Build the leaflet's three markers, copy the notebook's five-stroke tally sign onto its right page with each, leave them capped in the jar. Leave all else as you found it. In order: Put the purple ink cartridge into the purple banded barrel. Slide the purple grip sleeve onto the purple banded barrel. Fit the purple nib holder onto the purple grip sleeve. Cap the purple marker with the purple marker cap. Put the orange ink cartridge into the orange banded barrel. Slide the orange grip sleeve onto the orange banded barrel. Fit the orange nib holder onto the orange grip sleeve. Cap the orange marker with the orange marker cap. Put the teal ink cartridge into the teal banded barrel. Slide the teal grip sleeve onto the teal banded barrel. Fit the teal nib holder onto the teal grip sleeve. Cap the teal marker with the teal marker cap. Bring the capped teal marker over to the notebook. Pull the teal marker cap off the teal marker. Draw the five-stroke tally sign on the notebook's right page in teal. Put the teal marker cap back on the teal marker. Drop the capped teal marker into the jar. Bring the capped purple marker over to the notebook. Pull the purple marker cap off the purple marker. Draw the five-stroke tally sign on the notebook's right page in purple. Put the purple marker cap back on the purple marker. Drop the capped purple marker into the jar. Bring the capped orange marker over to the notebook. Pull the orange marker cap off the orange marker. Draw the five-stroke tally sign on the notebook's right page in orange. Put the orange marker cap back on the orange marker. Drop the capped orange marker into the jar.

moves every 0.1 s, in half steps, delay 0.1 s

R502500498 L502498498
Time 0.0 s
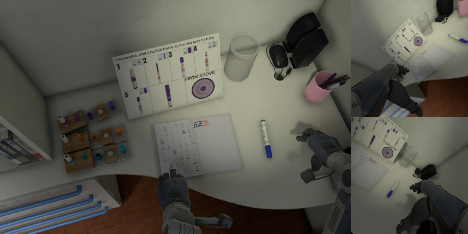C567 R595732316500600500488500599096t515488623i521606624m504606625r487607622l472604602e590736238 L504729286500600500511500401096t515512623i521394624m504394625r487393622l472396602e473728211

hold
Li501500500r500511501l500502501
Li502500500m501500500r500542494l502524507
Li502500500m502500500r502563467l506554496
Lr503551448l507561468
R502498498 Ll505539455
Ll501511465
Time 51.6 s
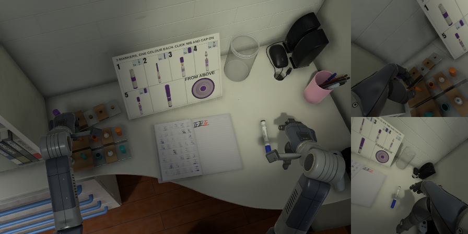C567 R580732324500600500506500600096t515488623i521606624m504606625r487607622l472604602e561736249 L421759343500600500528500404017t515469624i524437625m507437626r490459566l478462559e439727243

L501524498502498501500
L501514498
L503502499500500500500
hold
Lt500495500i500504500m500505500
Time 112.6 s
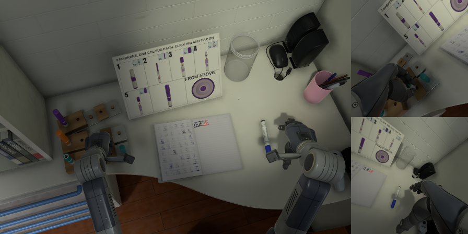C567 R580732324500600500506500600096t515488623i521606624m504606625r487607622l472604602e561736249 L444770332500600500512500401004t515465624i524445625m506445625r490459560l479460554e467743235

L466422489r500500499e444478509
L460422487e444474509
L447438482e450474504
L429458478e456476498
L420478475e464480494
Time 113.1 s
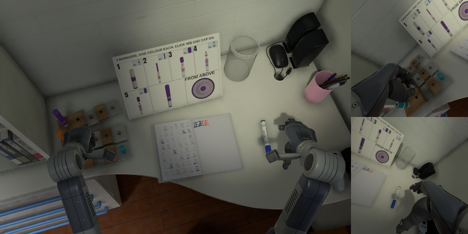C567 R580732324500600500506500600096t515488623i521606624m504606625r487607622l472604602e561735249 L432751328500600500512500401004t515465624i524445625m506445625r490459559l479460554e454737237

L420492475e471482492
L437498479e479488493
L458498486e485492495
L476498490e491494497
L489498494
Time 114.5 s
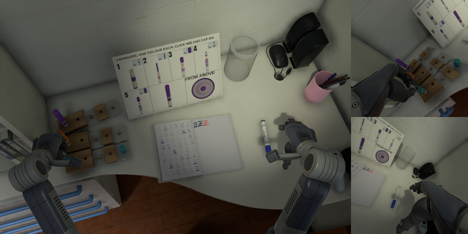C567 R580732324500600500506500600096t515488623i521606624m504606625r487607622l472604602e561736249 L414750323500600500511500401004t515465624i524445625m506445625r490459559l479460554e446733235

hold
hold
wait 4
L503500497
L503504497
L501508496
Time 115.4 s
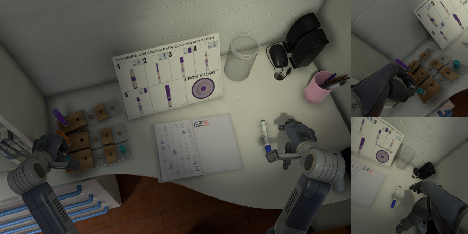C567 R580732324500600500506500600096t515488623i521606624m504606625r487607622l472604602e561736249 L415751323503600502512502401004t515465624i524445625m506445625r490459559l479460554e447733235

L501510498
L501510498
L503510499
hold
hold
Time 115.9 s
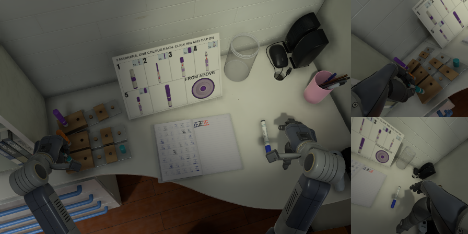C567 R580732324500600500506500600096t515488623i521606624m504606625r487607622l472604602e561736249 L414754323503600502512502401004t515465624i524445625m506445625r490459559l479460554e448734235

hold
L501502498t502490497i498506498m500504499
L501508498t502484495i498508497m499506498r499499499l500500499
L501510496t503483494i498509497m499507497r499499498l500499498
L503514497i498509497
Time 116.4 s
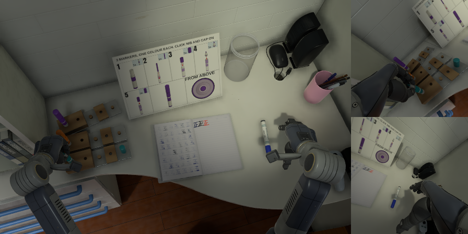C567 R581732324500600500506500600096t515488623i521606624m504606625r487607622l472604602e561735249 L414754323503600503512503401002t515464624i524446625m506447624r490458558l479459553e449734235

L503518499r500499498l500499498
L501520498m500505498r500499498
Li497509496
L503518497
hold
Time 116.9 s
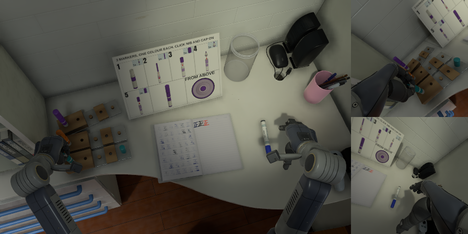C567 R581732324500600500506500600096t515488623i521606624m504606625r487607622l472604602e561735249 L414755323502600504512503401001t515463624i524446625m506448623r490457556l478458551e449735235

Lt502484494m500503499
L503516497499500497500t501485495i498507498m500505499
L503506497t501487496i498506498m500504499
L503498497t501491497i499505498m500503499
L503498499t500497499i500502499m500501499
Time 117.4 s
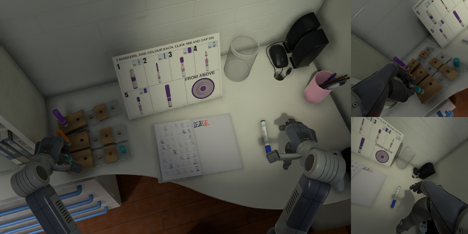C567 R581733324500600500506500600096t515488623i521606624m504606625r487607622l472604602e561736249 L414755323503600503512503401002t515463624i524445626m506447624r490457556l478458551e449735235

Lt500501500i500500499m500499500
L503498497t500502500i500498500m500498500
Lt500503500i500497500m500497500
Lt500504500i500496500m500496500
L501498498t500507500i499492500m500490501r500502503l501502502
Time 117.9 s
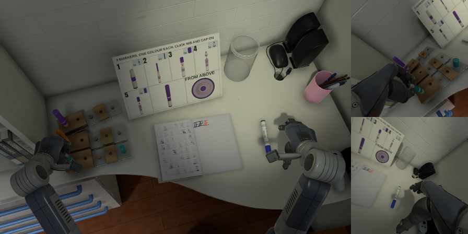C567 R580732324500600500506500600096t515488623i521606624m504606625r487607622l472604602e561736249 L415754323503600503512503401008t515466624i525442625m506445623r490457556l478458551e449735235

Lt500504500r500502506l501503503
Lt500503500m500491502r500501504l500501504
Lm500497501r500500503l500501503
Lr500500502
Ll500500502
Lr500500502l501500502
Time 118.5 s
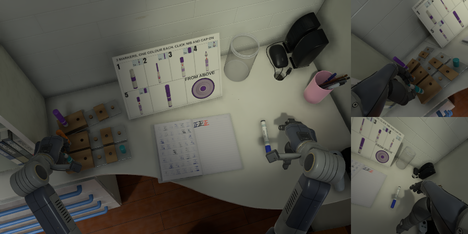C567 R580732324500600500506500600096t515488623i521606624m504606625r487607622l472604602e561736249 L414754323503600503512503401022t515472624i524435625m506434625r490459562l478461556e449735235

Lr500500502
Lr500500502l500500502
L501494498r500500502l500500502
L501472498
L508456501t500505500i500495500m500495500r500501501
L535480508499500502500
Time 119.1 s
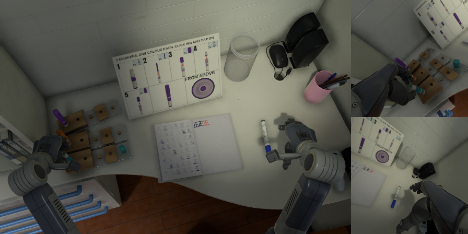C567 R580732324500600500506500600096t515488623i521606624m504606625r487607622l472604602e561736249 L414751323503600503512503401022t515472624i524435625m506434625r490459565l478461559e448734235

L564514515e525516500
L583532522499500502500e538524500
L587534525e543524504
L587536523497500501500
L587536523
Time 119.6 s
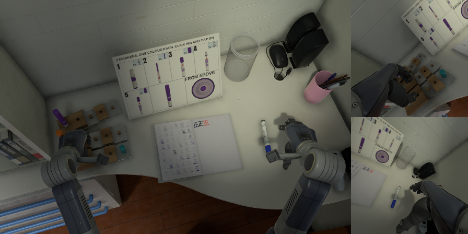C567 R581732324500600500506500600096t515488623i521606624m504606625r487607622l472604602e561736249 L433756329502600502512502401032t515477624i524430625m506430625r490460566l479461559e455738236

L587536523499500502500
L583534522
L566526516499500502500
L545518511
L527510507
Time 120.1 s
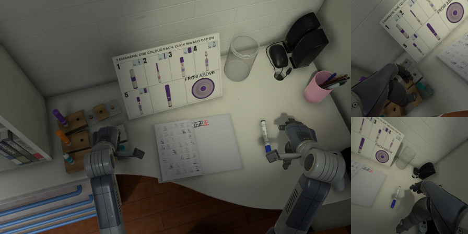C567 R581732324500600500506500600096t515488623i521606624m504606625r487607622l472604602e561736249 L453765334500600501512501401032t515477624i524430625m506430625r490460566l479461559e466743237

L514504503
L506500500
hold
hold
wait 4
L501512496499500502500
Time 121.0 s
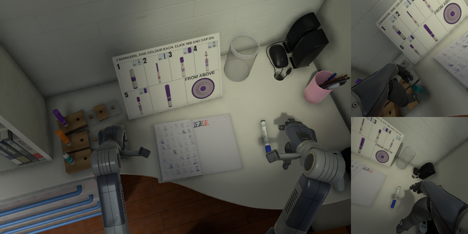C567 R580732324500600500506500600096t515488623i521606624m504606625r487607622l472604602e561736249 L456766335500600501512501401032t515477624i524430625m506430625r490460566l479461559e467743237

L501524496e504502493
L503530497
L501528496500502500500
L503516497
L501504498
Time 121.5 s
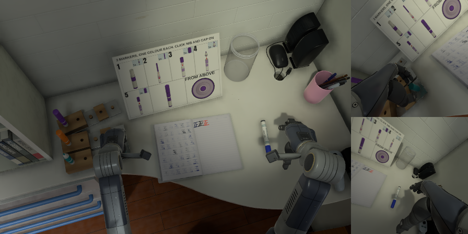C567 R580732324500600500506500600096t515488623i521606624m504606625r487607622l472604602e561736249 L456773335500600500511500401032t515477624i524430625m506430625r490460566l479461559e470744236

hold
Lt500497500i500504500m500504500
Lt500496500i500505500m500505500
Li500505500m500505500
Lt500497500i500505500m500505500
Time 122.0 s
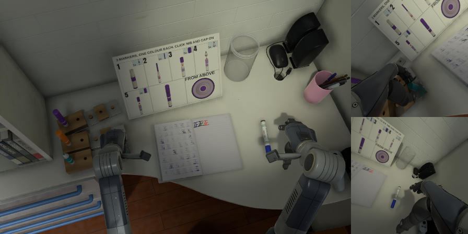C567 R580732324500600500506500600096t515488623i521606624m504606625r487607622l472604602e561736249 L456773335500600500511500401024t515473624i524434625m506434625r490460566l479461559e470744236

Lt500497500i500505500m500505500
Li500505500m500505500
Lt500497500i500506500m500505500
Lt500497500i500506500m500505500
Lt500496500i500506500m500505500
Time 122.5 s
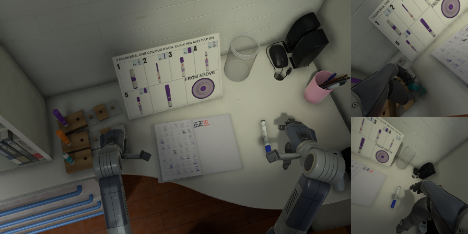C567 R580732324500600500506500600096t515488623i521606624m504606625r487607622l472604602e561736249 L456773335500600500511500401015t515470624i524441626m506441625r490460566l479461559e470744236

Lt499500500i500502499m500501500
Lt500495499i499503499m500502499r500500499
Lt501492498i499504498m500503498r500500497l501500497
hold
Lt501492498i499506498m500504498r500500497
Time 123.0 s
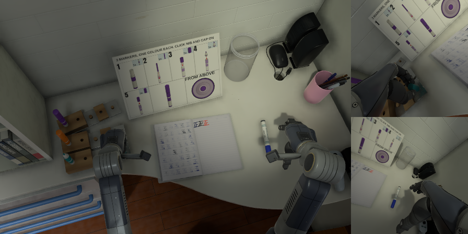C567 R580732324500600500506500600096t515488623i521606624m504606625r487607622l472604602e561736249 L456773335500600500511500401012t515470624i524442626m506443625r490460564l479461558e470744236

Lr500500497l500500498
Ll500500498
Lm500503499r500500497l500499498
L501496498
L501482498
L499464497t501492498r500499498l500499498
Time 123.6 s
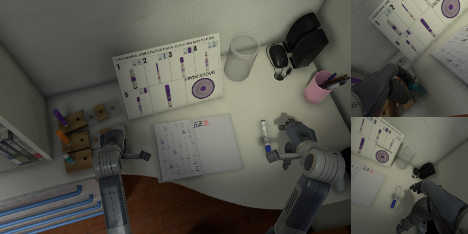C567 R580732324500600500506500600096t515488623i521606624m504606625r487607622l472604602e561736249 L456772335500600500511500401012t515470624i524443626m506443625r490460559l479460554e470744236

L487442494
L474422489
L466410489r500498499
L462408487
L454410485e430462521
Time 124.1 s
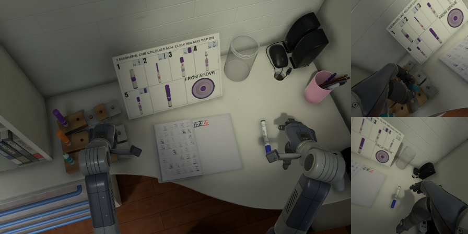C567 R580732324500600500506500600096t515488623i521606624m504606625r487607622l472604602e561736249 L450754333500600500511500401012t515470624i524443626m506443625r490458557l478459552e461741239

L444420483498500499500
L427446478
L412472473
L406488471
L408496471
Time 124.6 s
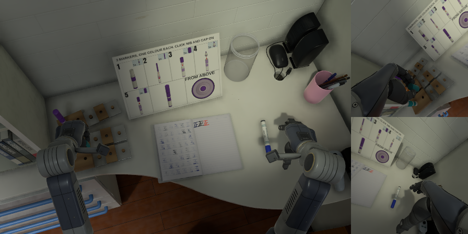C567 R580732324500600500506500600096t515488623i521606624m504606625r487607622l472604602e561736249 L430739328500600500511500401012t515470624i524443626m506443625r490458557l478459552e446732241

L425498477e479484487
L449498483e482486490
L472498490
L485498495
L495498496
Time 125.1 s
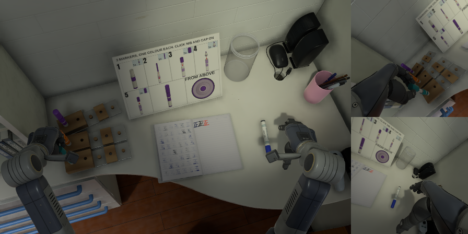C567 R580732324500600500506500600096t515488623i521606624m504606625r487607622l472604602e561736249 L414739324500600499511499401012t515470624i524443626m506443625r490458557l478459552e441728238

hold
hold
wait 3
L504504499499500502500
L506510500497500501500
L504518499
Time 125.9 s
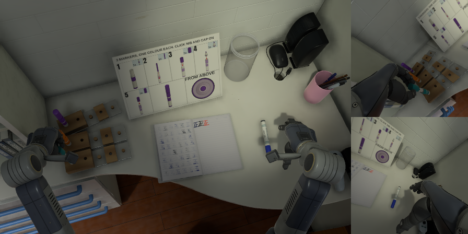C567 R580732324500600500506500600096t515488623i521606624m504606625r487607622l472604602e561735249 L414740323499600499511499401012t515470624i524443626m506443625r490458557l478459552e441729238

L503524499
L501528498
L501526498
L501518498
L503512499t502492498
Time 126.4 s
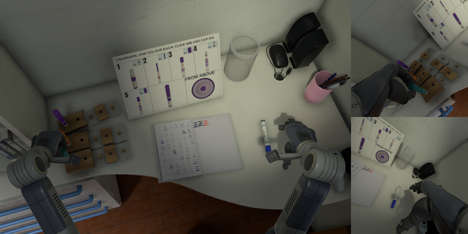C567 R580732324500600500506500600096t515488623i521606624m504606625r487607622l472604602e561736249 L415747324500600498511498401012t515470624i524443626m506443625r490458557l478459552e444731238

hold
hold
hold
hold
L501502498t502485495i498508497m500506497r499500501
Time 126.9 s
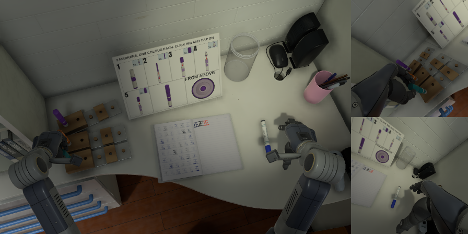C567 R580732324500600500506500600096t515488623i521606624m504606625r487607622l472604602e561736249 L415748324499600498511498401012t516470624i524443626m506443625r490458557l478459552e445732237

L501506498t503477492i497512496m499510495
L501510496t503474490i497514494m499512494r500500499
L501512496l500499499
Li497515494m500511495r500499498
L503510499
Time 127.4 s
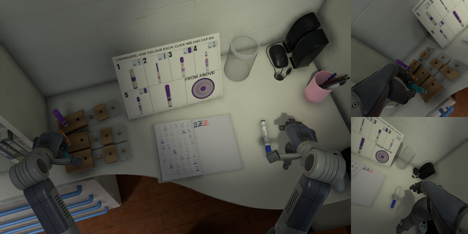C567 R581732324500600500506500600096t515488623i521606624m504606625r487607622l472604602e561735249 L414749324499600499511499401009t516468624i525443626m506444625r490457557l478458551e446732237

hold
hold
L503502497t502478492i496513495m499509496
L503496497t501482494i496511496m499507497
L501496498t501485495i496510496m500506497
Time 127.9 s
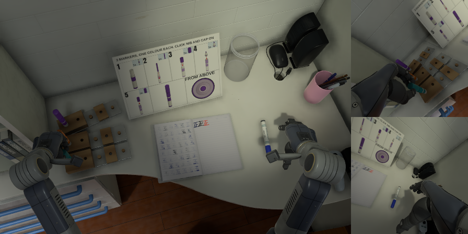C567 R580733324500600500506500600096t515488623i521606624m504606625r487607622l472604602e561736249 L415748324499600498511499401009t516468624i525443626m505444625r490457556l478458551e446732237

Lt501487496i497509497m500505498
Lt501492498i498507498m501502499
Lt501493498
hold
Rr500499500
Ri501500500m501500500r500480501l501492504
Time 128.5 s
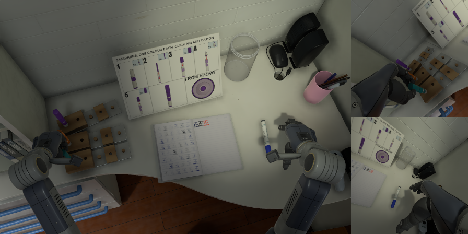C567 R580732324500600500506500600096t515488623i521606624m504606625r487607622l472604602e561735249 L414748324499600498511498401011t516469624i524442626m506443625r490457556l478458551e446732237

Ri502500500m502500500r501448487l503463506 Lt500492498r500500501
Ri502500500r502437457l507439486
Rr502458447l506447460
Rr502486461l505473456
Rr501499487l501496474
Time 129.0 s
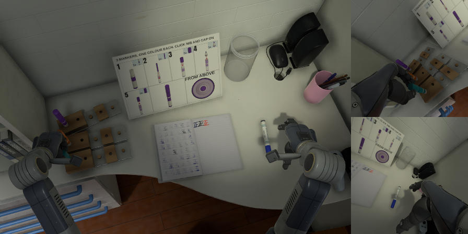C567 R580732324500600500506500600096t515488623i523606624m506606625r489540576l479539579e561736249 L414748324499600498511498401012t516470624i524443626m506443625r490457557l478458551e446732237

Rr500500498l500500491
Rr500500498
Rr500501497l500500498 Li499506498m500502499l501501501
R501498503502498501500r500500498l500500498 Li499505498r500501500
R503498509504496501500r500500498e511504506
R504498514506496500500r500500499l500500498e521508507 Lt501492498
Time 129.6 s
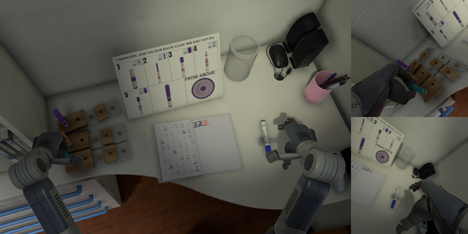C567 R580732325500600500506500600096t515488623i523606624m506606625r490540567l479539562e561735249 L414748324499600498511498401012t516470624i524443626m507443625r490457557l479459552e446732237

R503498518508494501500e525510506
R504498520508492503500e531510508 Lr500500501l500500501
R504500520508492503500e535512508
R501504522509490505500e540514505
R499510521508488507500e544516502
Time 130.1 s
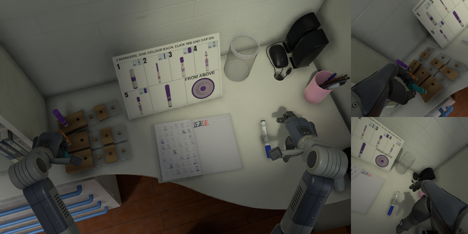C567 R581732330499600506500494600096t515488623i523606624m506606625r490540566l478539560e568738251 L414748324499600498511498401012t516470624i524443626m507443625r490458558l478459553e446732237

R499514516506488508500e549516498
R496520513503486509500e551514492
R495528509503486511500e551514486
R491536501501486517500e551516479
R488540492497488520500e549516474
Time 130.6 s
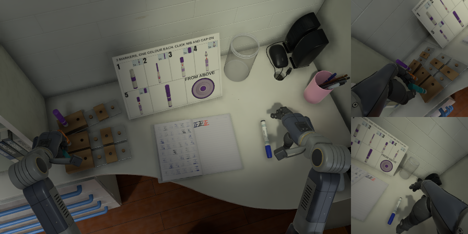C567 R579737335490599510488489599096t515488623i523606624m506606625r490540566l478539560e581742250 L414748324499600498511498401012t516469624i524442626m507443625r490458558l478459553e446732237

R484544484494488523500e544512468
R480548478490490528500e540510463
R475548473489492534500e535508459
R473544466487494538500e528508454
R470540463486496542500e518506453
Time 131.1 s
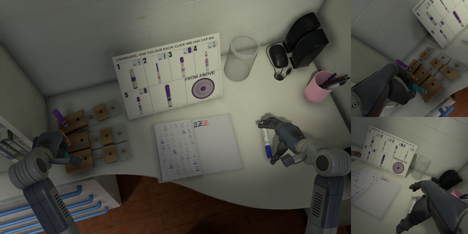C567 R573749331466594501480492598096t515488623i523606624m506606625r490540566l478539560e593745241 L414748324499600498511498401012t516469624i524442626m507443625r490458558l478459553e446732237

R465532461485500546500e510504453
R462524462486502548500e503502453
R463514466486504548500e496500454
R463504471488506549500e489500458
R465498478492508550500
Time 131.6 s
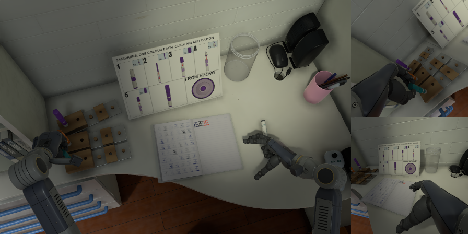C567 R560756320427567489483498599096t515488623i523606624m506606625r490540566l478539560e594746225 L414748324499600498511498401012t516469624i524442626m507443625r490458558l478459553e446732237

R469492485493510546500
R475486492494510544500e477496473
R480482496496512543500e472496478
R485476501498514544500e470496482
R487478502498512537500e475496485
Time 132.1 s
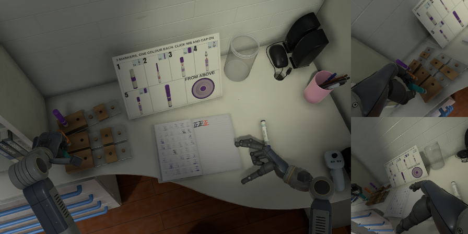C567 R552752318405530495494498600096t515488623i523606624m506606625r490540566l478539560e588746218 L414748324499600498511498401012t516469624i524443626m507443625r490458558l478459553e446732237

R492480506498512531500e478496490
R496480507497510527500e479496493
R498482506499508523500e482496496
R499486504500508519500
R499490502500506513500
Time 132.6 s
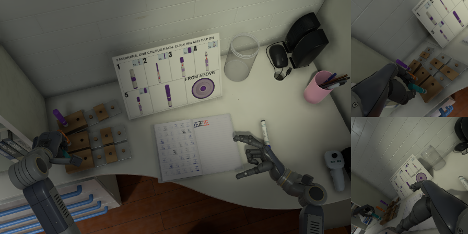C567 R549746320400506503503500600096t515488623i523606624m506606625r490540566l478539560e584745216 L414748324499600498511498401012t516469624i524442626m507443625r490458558l478459553e446732237

R502494501500502506500
hold
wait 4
R503498497
hold
hold
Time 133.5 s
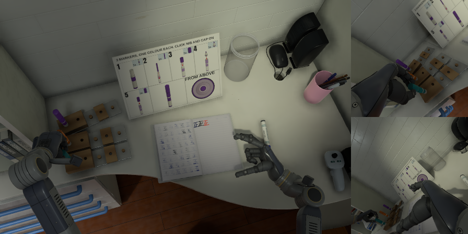C567 R549744321400500505505500600096t515488623i523606624m506606625r490540566l478539560e583744216 L414748324499600498511498401012t516469624i524443626m507443625r490458558l478459553e446732237

hold
R502504501t500508501i500489501m500492500 L503476499
R503510505t500512501i500485501m500488500 L503456499
R504514508t500512501i501487500m500488500 L503446499e471478505
R504514508500502500500t500512500i501489500m500488500 L509450499t502493499
R502512507t500513500i500488500m500488500 L542468499500510500500
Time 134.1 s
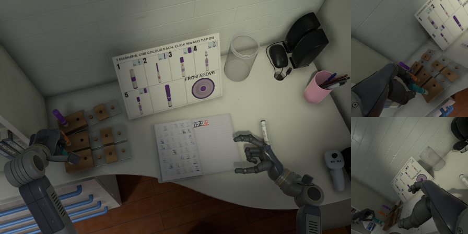C567 R550746322400500505505500600079t515499624i523591625m506595625r490540566l478539560e584745217 L415741324499600498511499401012t516469624i524442626m507443625r490458558l478459553e442729238

R502512507t500513500i500487500m500488500 L582490502500522500500
R502514507t500512500i500488500m500488500 L602500505498528499500
R504512508t500511500i500495500m500488500 L608498506500530500500e515512505
R502512507t500509500i500495500m500495500 L610498505500530500500t501492498
R502512507t500502500m501495500 L608500505500530500500
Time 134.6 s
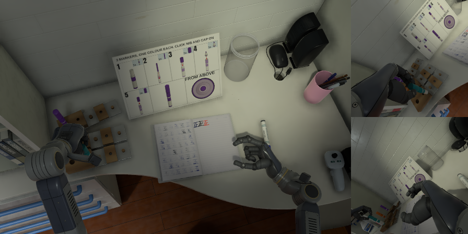C567 R550750324400500506506500600043t515517624i524574625m506577625r490540566l478539560e587746219 L435737325499600498492498400012t517470625i524442626m507443625r490458558l478459553e444731240

R502514507t500502500 L608500505498530499500t501491497r500500499
R502514507t500504499i500497499m500496499r500500499l500500499 L608500505499530497500i499506498l500500499
R504512508t500502500i500499500m500499500r499500500 L608498505501530498500e508502520
R502512507t500504500i500498500m500497500r500500499 L608498505500530500500t500492498e504498525
R502512507t500499500i500501500m500500501r500500501l501500500 L608498505500530500500e504498531
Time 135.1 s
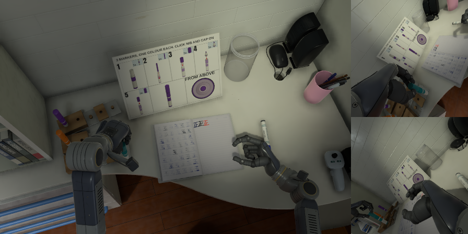C567 R550754327400500506506500600032t515523624i524570625m506571625r490540566l478539559e591746221 L464738327498600498464498407011t517469624i525442626m507443625r490458558l478459552e448733244

R502512507t500499500i500501500 L608500505501530498500e506496538
R502512507m500501500 L608500505501530498500e505494542
R502512507 L608498505500530500500t501493498
R502512507 L608498505500530500500
R503512505499500502500 L608500505501530498500l501500501
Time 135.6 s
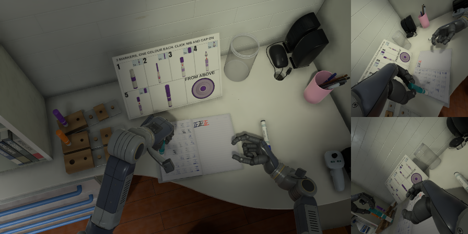C567 R550757329400500506506500600033t515523624i524571625m506571626r490540566l479539559e594746224 L494738329498600498439497421011t516469624i525442626m507443625r490458558l478459552e449731256

R501508503 L608500505501530498500r500500501
L606500504501530498500
R501498498 L606498504501528498500t501492498e525476565
L606498504500528500500t501491498r500500499l500500499e528472566
L598500503501528498500t501490498i498507498r500499498l500499499e535474560
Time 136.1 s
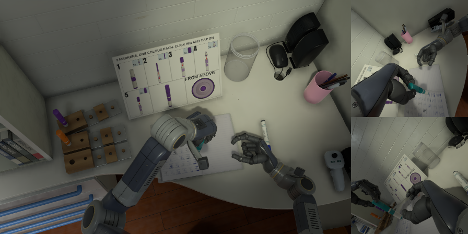C567 R550759330400500506506500600033t515523624i524571625m506571625r490540566l479539559e596747225 L523738331498600498419497441012t516469624i525442626m507443625r490458558l479459553e455727273

L583502503501524498500
L548514501m499503499l500499499
L515526501503504499500
L499530497
L497526497
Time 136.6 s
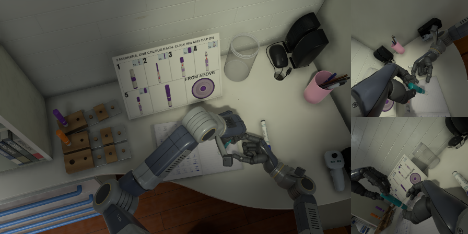C567 R551759331400500506506500600033t515523624i524571625m506571625r490540566l479539559e596746225 L541741332497600499411497455011t516469624i525442626m506443625r490457557l478458551e462724282

L499518497
L500508500
hold
L501500498
hold
